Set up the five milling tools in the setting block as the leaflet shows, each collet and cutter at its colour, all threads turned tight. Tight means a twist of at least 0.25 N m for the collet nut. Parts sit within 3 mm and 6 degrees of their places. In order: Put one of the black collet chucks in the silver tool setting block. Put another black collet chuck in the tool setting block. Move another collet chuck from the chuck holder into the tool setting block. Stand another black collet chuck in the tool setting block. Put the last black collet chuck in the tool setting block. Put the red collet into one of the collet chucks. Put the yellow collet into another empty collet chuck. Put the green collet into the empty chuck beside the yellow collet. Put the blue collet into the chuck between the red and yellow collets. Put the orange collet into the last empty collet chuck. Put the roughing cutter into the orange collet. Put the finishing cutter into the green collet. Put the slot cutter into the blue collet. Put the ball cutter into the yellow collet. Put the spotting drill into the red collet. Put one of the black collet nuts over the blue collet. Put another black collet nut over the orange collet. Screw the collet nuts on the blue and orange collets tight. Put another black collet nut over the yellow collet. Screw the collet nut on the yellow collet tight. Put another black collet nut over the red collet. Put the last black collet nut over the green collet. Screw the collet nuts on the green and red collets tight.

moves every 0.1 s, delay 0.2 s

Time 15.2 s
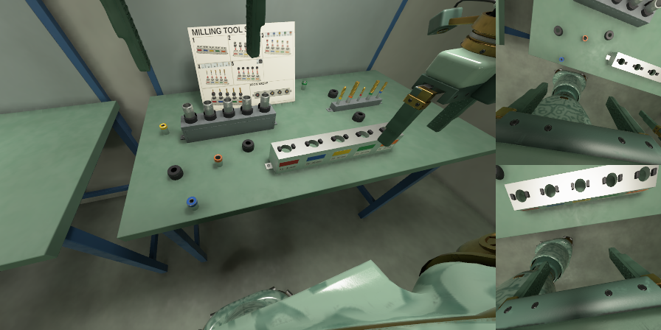C551 R574550306500600501595500532110e609477245 L489518301499600500595501531110e431482261

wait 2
R501499500500500501500
R503499501501499503500
R504499503501498505500e515514498 L500499499
R505500504502497507500e521520498
R506501505502495509500e525525498
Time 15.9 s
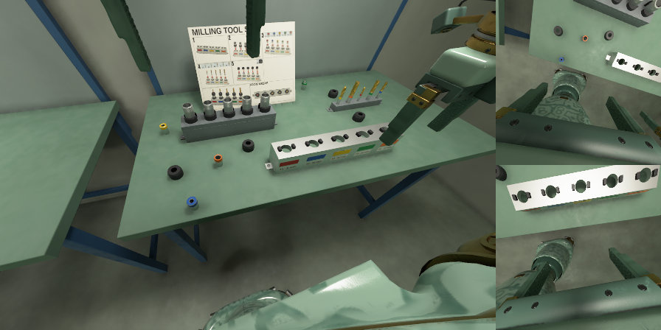C551 R575550307496600502594503533110e612480244 L489518301499600500595501531110e431482261

R507502506502493510500e527530500
R506503508503492511500e528536503
R503506509503491513500e528542506
R500508511503488513500e527547512
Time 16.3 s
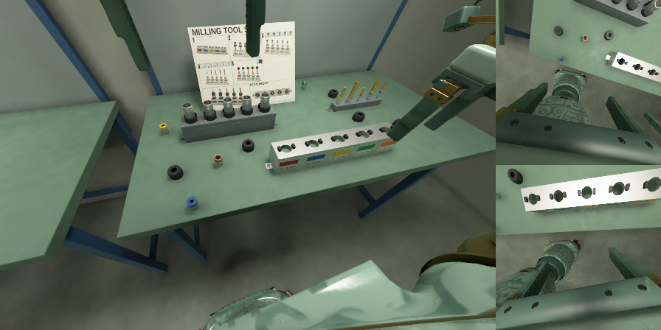C551 R578551310481598504589516542110e623493244 L489518301500600500595500531110e431482261

R495510513504485513500e524551519
R490511516505482513500e518551526 L500500500
R483511518506479512500e512552534
R476511520507476510500e505550541
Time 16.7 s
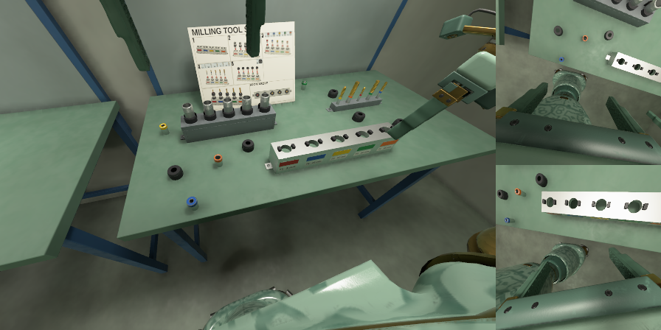C551 R576555315461592503573529562110e633514252 L489518301500600500595500531110e431482261

R469509522508474508500e496545550
R462506522509472506500e488536555
R456501522510470503500e480527560
R452496520512469500500e471517561
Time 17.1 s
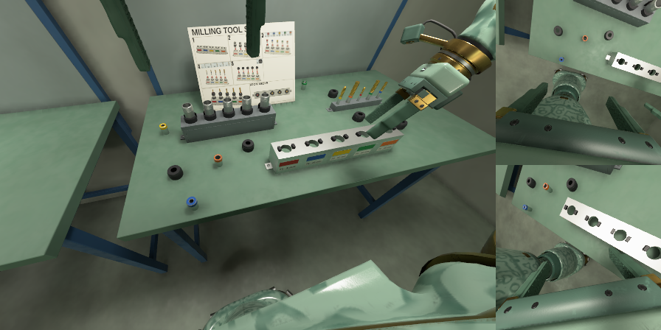C551 R563558325450586496540528587110e632533272 L489518301499600500595501531110e431482261

R449491518514468498500e463503559
R448487516516468494500e458492555
R448484513516470492500e454482549
R449483510515473490500e451473542
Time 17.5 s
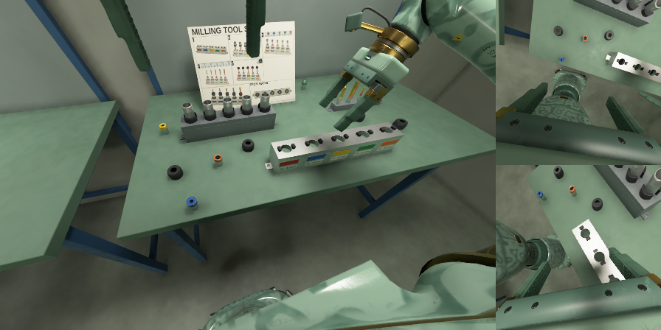C551 R542555333457590490495509599110e617536297 L489518301499600500595501531110e431482261

R451484507512478489500e450469534
R453487505509484489500e450466526
R456492503506490489500e451467519
R460497501504495490500e454469513
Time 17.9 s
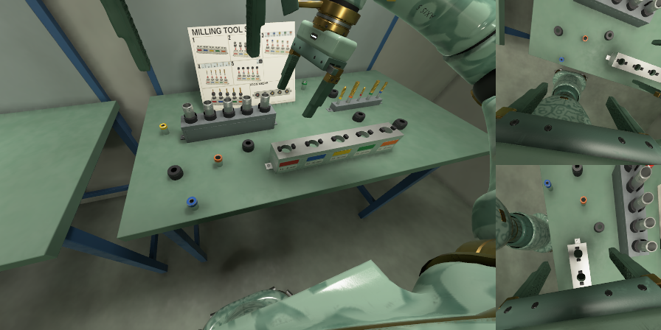C551 R521549337475597494462496593110e596523312 L489518301499600500595501531110e431482261

R464500500502500491500e458474509
R469503501501503492500e461477504
R473503502501505493500e465479501
R478504502501506494500e472484499
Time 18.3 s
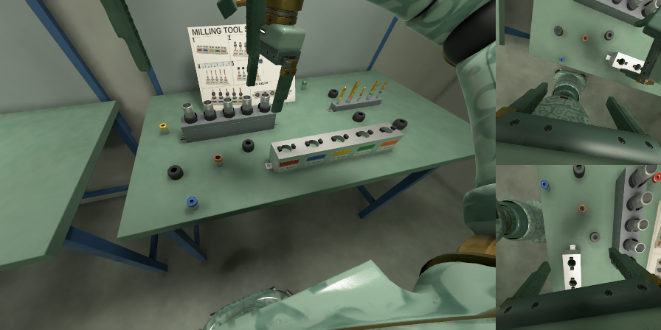C551 R506549338491600497459499591110e577511317 L489518301499600500595501531110e431482261

R483503502502506495500e477487498
R488502501502505496500e483491498
R492501501e487494499
R496501501501502499500
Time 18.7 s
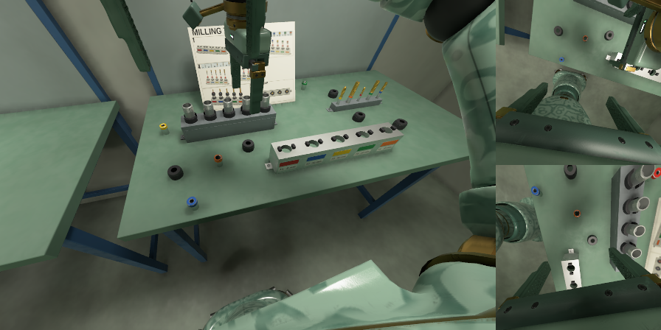C551 R498550339499600499466500594110e566505316 L489518301499600500595501531110e431482261

hold
R500500499
hold
hold
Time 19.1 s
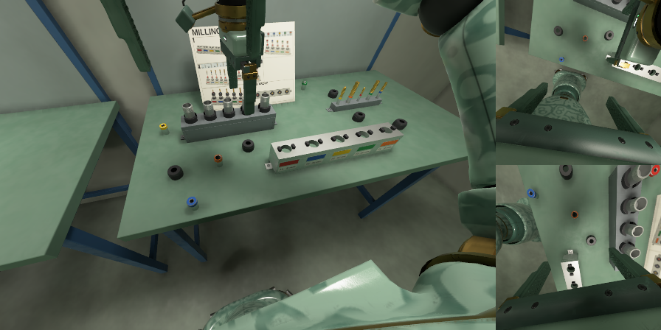C551 R497550339500600500468500595110e565504316 L489518301499600500595501531110e431482261

L491504496500498500500
L479509493500496500500
L465514490500493500500
L456518487500491500500
L452520485500491500500
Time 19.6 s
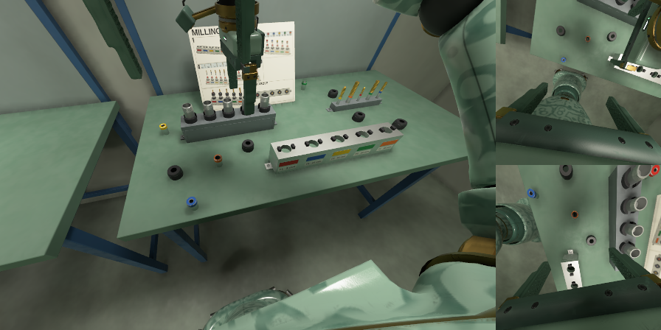C551 R497550339500600500468500595110e565504316 L483521299499600500594500535110e421484260

L451520485499491500500
L450520485499490500500
L450521485499490500500
L450521484499490501500
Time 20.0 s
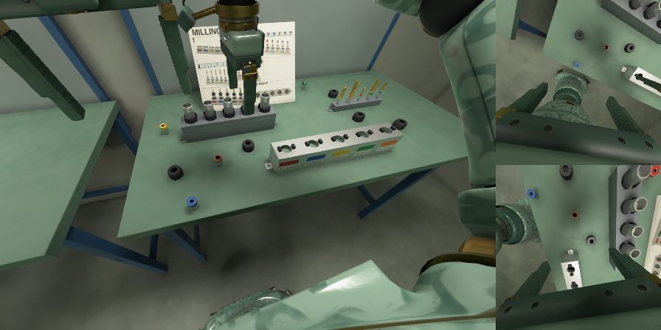C551 R497550339500600500468500595110e565504316 L462529294500600500588500547110e401491252

L450521484499490501500
L450521485500490501500
L451521485500490500500
L450520485499490500500
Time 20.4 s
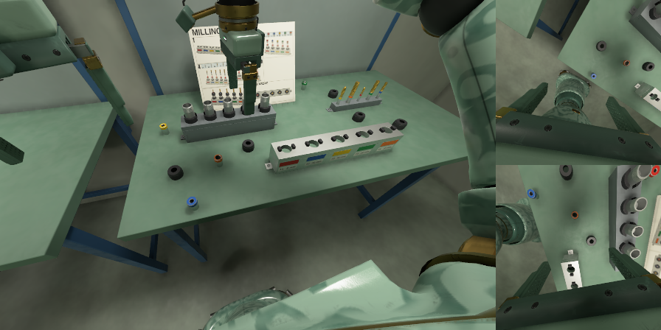C551 R497550339500600500468500595110e565504316 L441539288500600500580500560110e384499240

L450520485499490501500
L450520485500490501500
L450521485500490501500
L450521485500490501500
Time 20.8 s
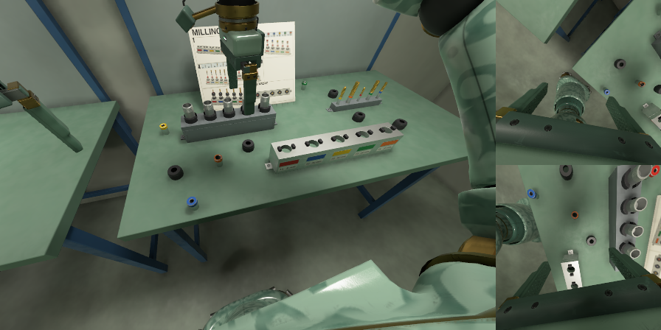C551 R497550339500600500468500595110e565504316 L420547282500600500570500571110e374508224

L450520486499490501500
L450520486499491501500
L452519486500491501500
L461516488500492501500
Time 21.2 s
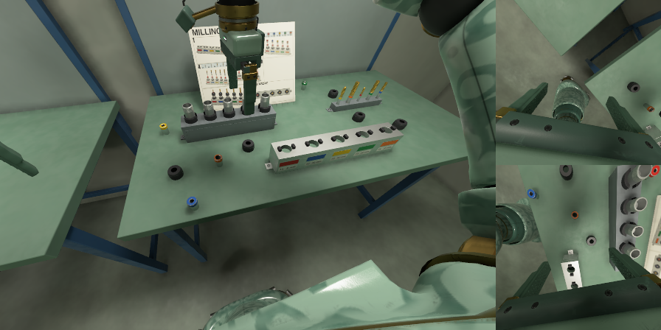C551 R497550339500600500468500595110e565504316 L399556277501600500559500580110e368518210

L472511492500494501500
L485505496
hold
hold
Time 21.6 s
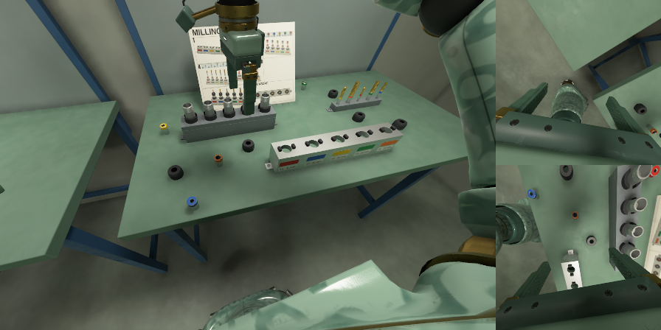C551 R497550339500600500468500595110e565504316 L384563273500600500551500586110e367524203

hold
hold
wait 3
B501500500
B504499498
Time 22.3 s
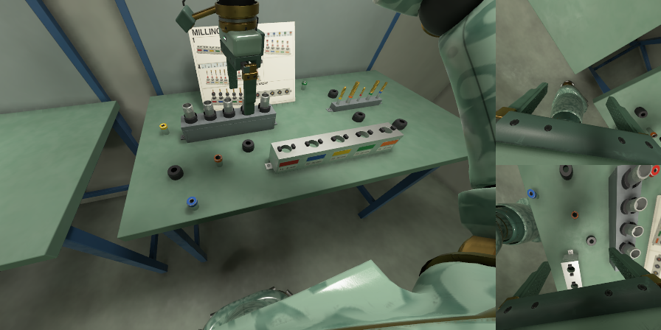C551 R497550339500600500468500595110e565504316 L383563272500600500551500586110e367524203

B508497496
B511496494
B515495492
B518495491
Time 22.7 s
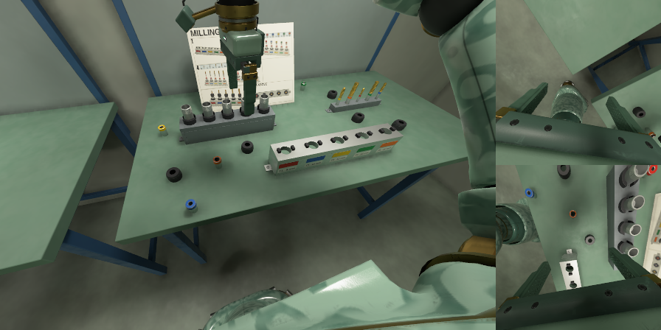C551 R497550339500600500468500595110e565504316 L383563272500600500551500586110e367524203

B520494490
B522493489
B523493489
B522493489
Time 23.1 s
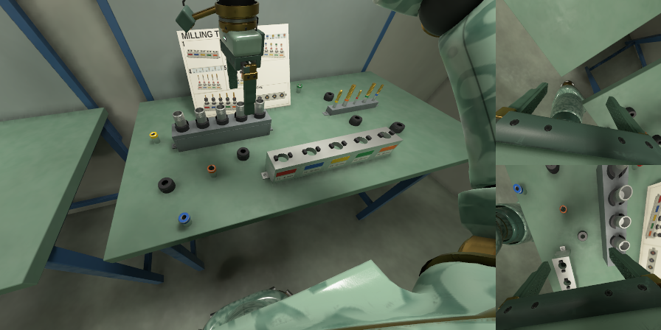C551 R497550339500600500468500595110e565504316 L383563272500600500551500586110e367524203

B521493490
B519494491
B517495491
R500499499 B514496493
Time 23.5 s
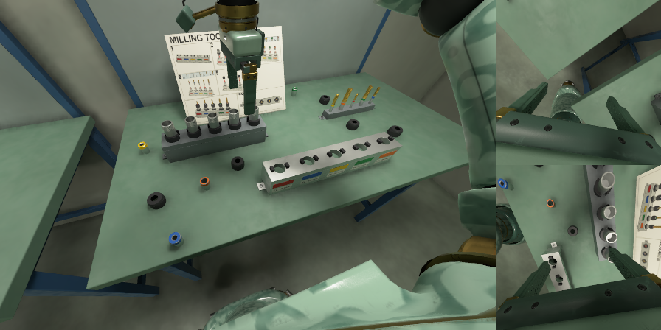C551 R497550339500600500468500595110e565504316 L383563272500600500551500586110e367524203

B510497495
B506498497
hold
hold
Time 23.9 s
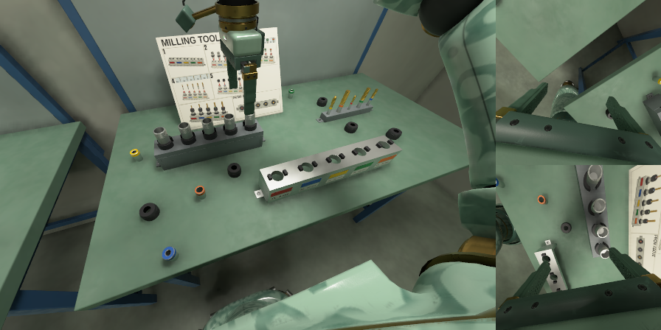C551 R497550339500600500468500595110e565504316 L383563272500600500551500586110e367524203

hold
R498504503500503500460
R496509507500507500460
R492515511500511500460
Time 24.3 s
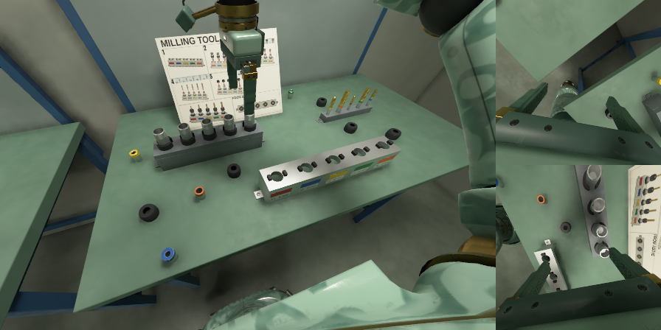C551 R496551340500600500469500595095e564505316 L383563272500600500551500586110e367524203

R490519514500514500483
R488522516500516500500
R488523517501517500500
R488522516501517500500
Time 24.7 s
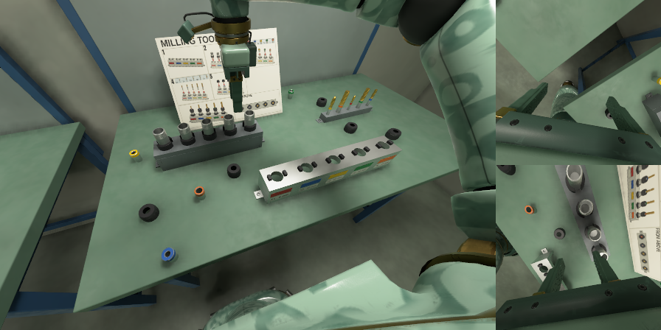C551 R492559346500600499488501599053e559508318 L383563272500600500551500586110e367524203

R489521515501516500500
R491517512500513500500
R494512509501509500500
R497506504
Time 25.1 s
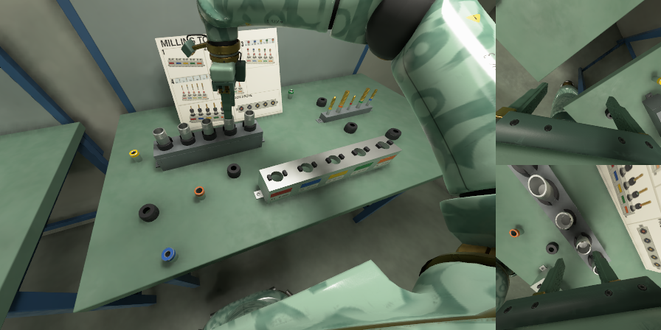C551 R488567352500600499511500599053e552513319 L383563272500600500551500586110e367524203

R500501501500502501500
hold
hold
hold
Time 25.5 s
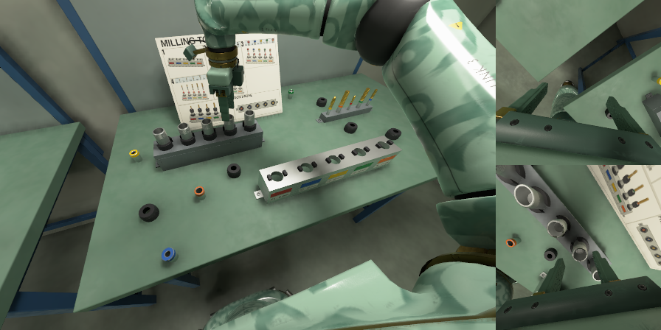C551 R487569353500600500516500599053e551514319 L383563272500600500551500586110e367524203

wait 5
R500498500
hold
R500499499
hold
R501501500
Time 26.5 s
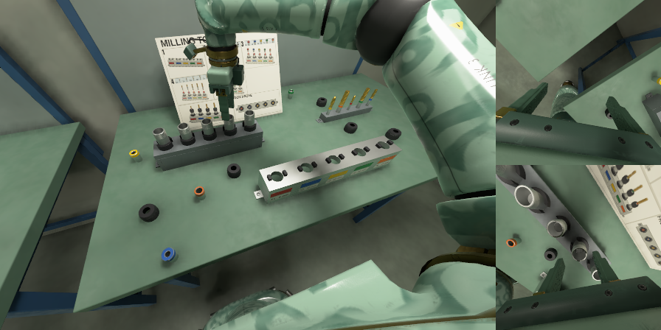C551 R487569353500600500515500599053e551514319 L383563272500600500551500586110e367524203

R500505501501500500500
R500511501
R499517501501500500500
R500521501
R500519500
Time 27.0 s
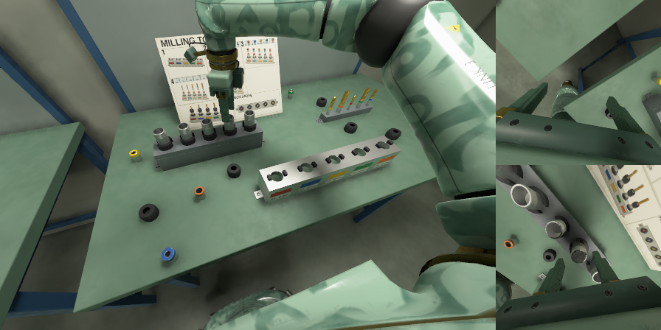C551 R487572354500600500515500599053e551516320 L383563272500600500551500586110e367524203

R500514500
R500507500
hold
R501500499
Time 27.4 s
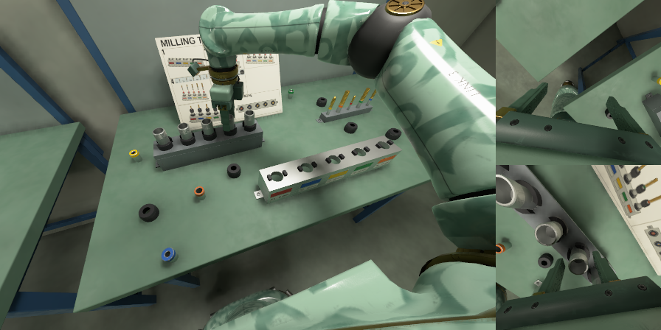C551 R487580354500600501515499599053e551520321 L383563272500600500551500586110e367524203

R501499499500500500460
R500499499500500500460
R500499499501500500462
hold
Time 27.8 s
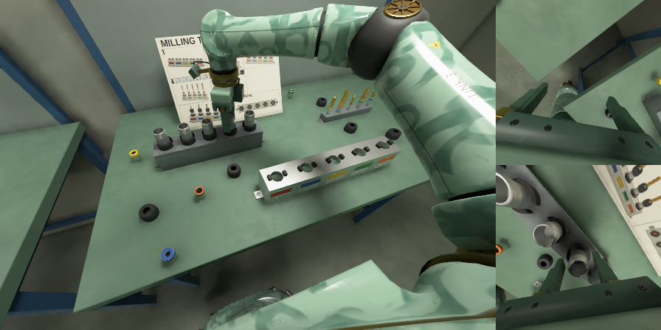C551 R487580354500600501515499599031e551520321 L383563272500600500551500586110e367524203

R500500500500500500500
hold
hold
hold
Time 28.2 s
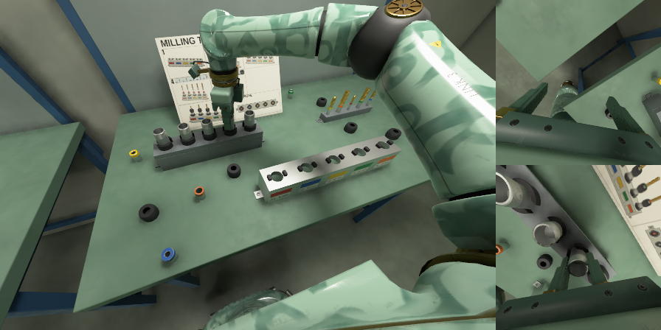C551 R487580354500600501515499599031e551520321 L383563272500600500551500586110e367524203

R500489500
R500476500
R500459499
R502447499e496471491
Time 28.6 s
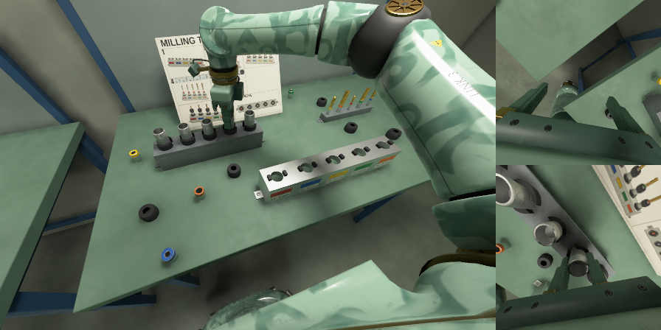C551 R487576354500600501515499599031e551518320 L383563272500600500551500586110e367524203

R508443498
R517447496
R531460492
R544473489
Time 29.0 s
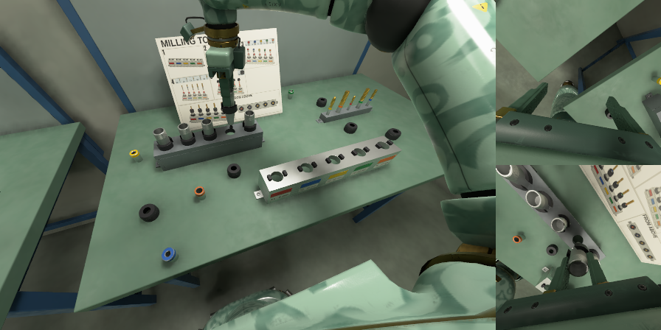C551 R490555353500600501515499599031e553506317 L383563273500600500551500586110e367524203

R552487487
R555497487499500500500
R555502486
R555502486
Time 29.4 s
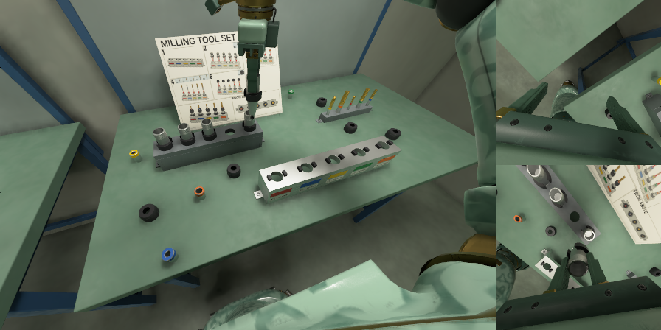C551 R510549348499600502515498599031e574503314 L383563273500600500551500586110e367524203

R555502486
R555502485
R555503486
R554503486
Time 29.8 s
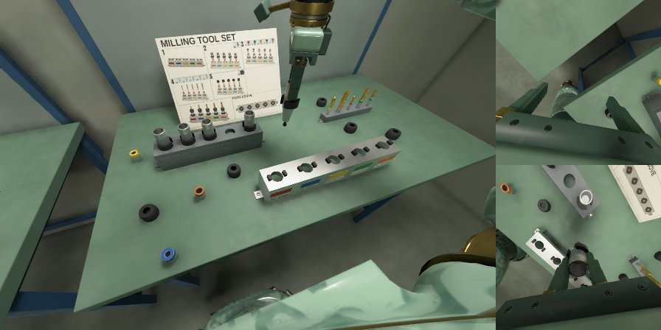C551 R533551343499600501515499599031e596506307 L383563273500600500551500586110e367524203

R554503486
R555502486499500499500
R555503486
R554503485
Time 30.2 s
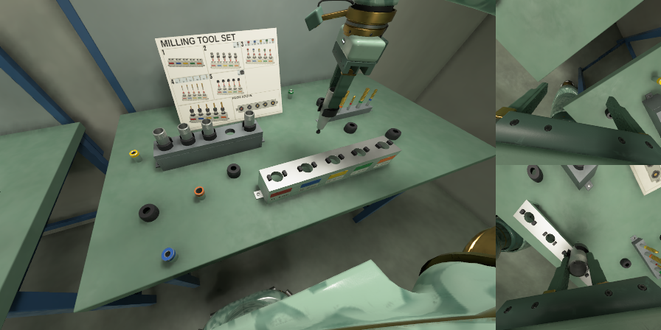C551 R556553337500600501515499599031e614514296 L383563273500600500551500586110e367524203

R553505486
R549509487
R533515491
R517518495
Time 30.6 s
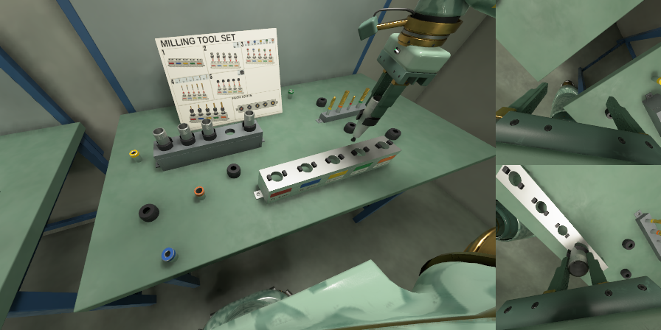C551 R578556331500600501515499599031e626526283 L383563273500600500551500586110e367524203

R506512498
hold
hold
hold
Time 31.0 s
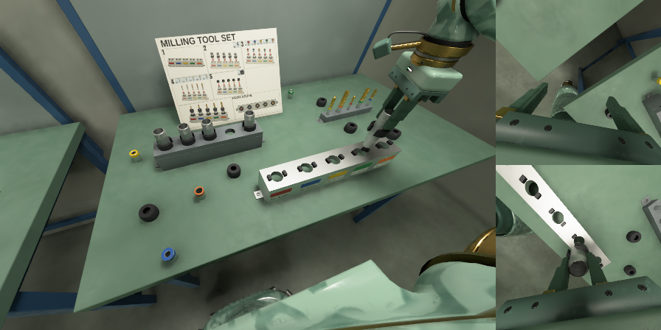C551 R582561330500600500515500599031e629530280 L383563273500600500551500586110e367524203

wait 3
R500507500
R500517501500499500500
R500527501500498500500
R499532501
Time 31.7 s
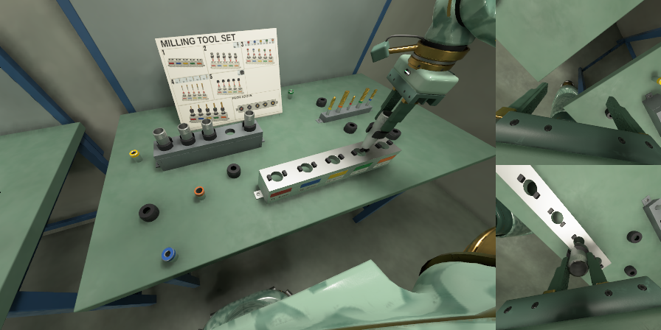C551 R582565331500600500515500599031e629532280 L383563273500600500551500586110e367524203

R499529499
R500522499
R500515499
R500511499
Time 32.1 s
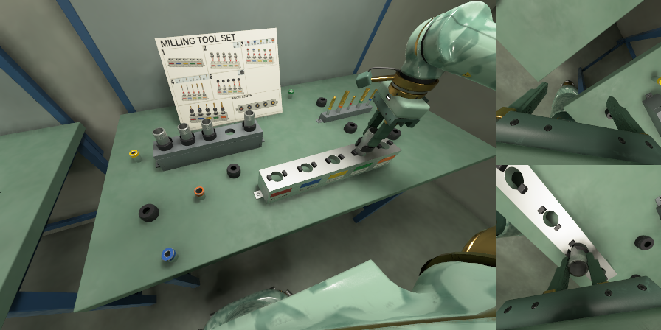C551 R582577331500600500514500599031e630535278 L383563273500600500551500586110e367524203

R500505499
hold
hold
R500501499500499500518
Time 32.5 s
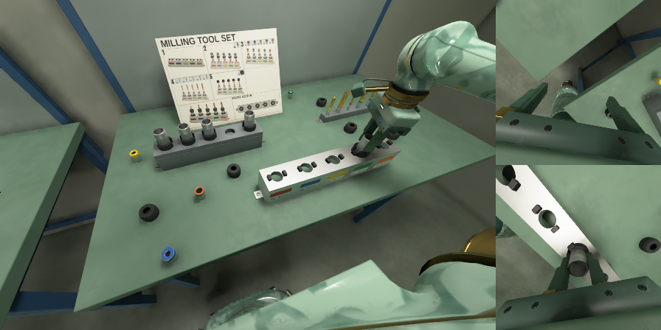C551 R582581331500600501514499599031e630536278 L383563273500600500551500586110e367524203

hold
hold
hold
hold
